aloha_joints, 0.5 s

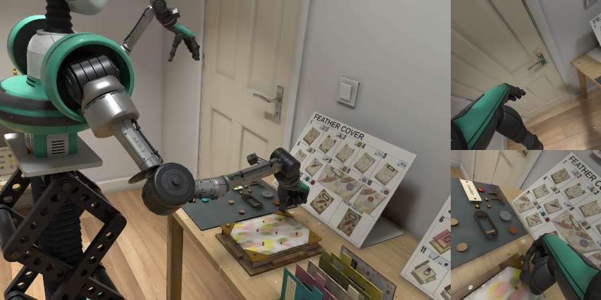R joints 18 44 -9 83 60 -61 -25, 522 -378 45, -2 0 -100, 92 40 -2, 0, tips 18 40 107, 19 52 108, 6 43 74, -10 41 66, -21 39 59. L joints 58 30 -14 103 36 -112 20, 537 259 382, 0 0 -100, -100 0 0, 96, tips 15 12 123, 21 -106 124, 4 -106 125, -13 -107 122, -28 -104 102. Torso joints 322. Base. Camera -260 -1100 651, 56 74 -38, 81 -58 7
[1.018, 0.532, -0.238, 1.795, 0.624, -1.951, 0.341, 1.00, 0.015, 0.012, 0.123, 0.021, -0.106, 0.124, 0.004, -0.106, 0.125, -0.013, -0.107, 0.122, -0.028, -0.104, 0.102, 0.309, 0.769, -0.151, 1.455, 1.043, -1.066, -0.442, 0.00, 0.018, 0.040, 0.107, 0.019, 0.052, 0.108, 0.006, 0.043, 0.074, -0.010, 0.041, 0.066, -0.021, 0.039, 0.059, 0.322, 0.000, 0.000, 0.000]

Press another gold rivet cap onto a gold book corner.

[1.021, 0.530, -0.241, 1.791, 0.622, -1.950, 0.341, 1.00, 0.015, 0.012, 0.123, 0.021, -0.106, 0.124, 0.004, -0.106, 0.125, -0.013, -0.107, 0.122, -0.028, -0.104, 0.102, 0.307, 0.755, -0.159, 1.424, 1.042, -1.043, -0.465, 0.00, 0.018, 0.041, 0.105, 0.020, 0.048, 0.107, 0.006, 0.043, 0.069, -0.010, 0.041, 0.061, -0.021, 0.040, 0.056, 0.322, 0.000, 0.000, 0.000]
